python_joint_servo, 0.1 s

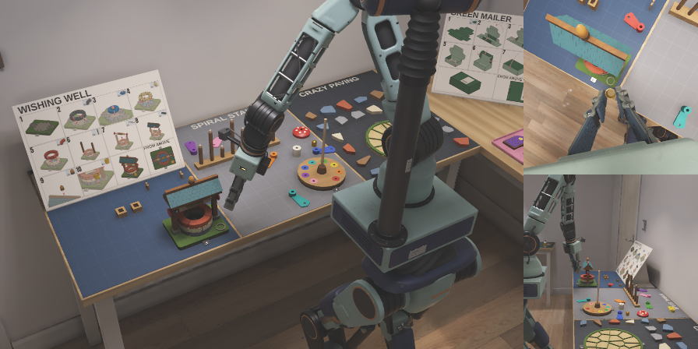R joints -13 23 53 133 -61 28 72, 261 356 926, 22 21 -95, 69 -73 0, 21. Torso joints 357. Base. Camera -831 871 1957, 69 -38 -62, -48 -88 0
arm.servo_j([-0.227, 0.408, 0.931, 2.320, -1.069, 0.481, 1.259])
arm.gripper.move(0.021)
torso.move(0.357)
base.move(0.000, 0.000, 0.000)

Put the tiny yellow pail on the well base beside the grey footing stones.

arm.servo_j([-0.410, 0.508, 0.723, 2.317, -1.337, 0.420, 1.516])
arm.gripper.move(0.017)
